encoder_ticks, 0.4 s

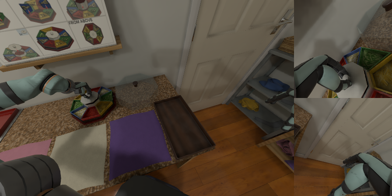R joints 68 92 -35 131 -134 94 -147, 480 -269 975, 0 0 -100, 100 0 0, 81, tips 13 -10 103, 18 89 104, 3 89 105. L joints 123 127 -122 124 -132 59 -145, 429 491 891, 0 1 -100, -94 -34 0, 12, tips 13 -26 104, 17 -50 105, 4 -51 105. Torso joints 155. Base. Head 20 36. Camera 201 31 1264, 60 28 -75, 33 -94 -8
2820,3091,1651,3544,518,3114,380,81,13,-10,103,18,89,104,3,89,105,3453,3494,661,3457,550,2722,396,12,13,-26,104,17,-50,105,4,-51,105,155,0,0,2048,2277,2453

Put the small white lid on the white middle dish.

2820,3092,1651,3544,519,3114,380,81,13,-10,103,18,89,104,3,89,105,3439,3496,661,3458,551,2691,404,0,14,-37,101,17,-43,103,4,-47,104,155,0,0,2048,2277,2453
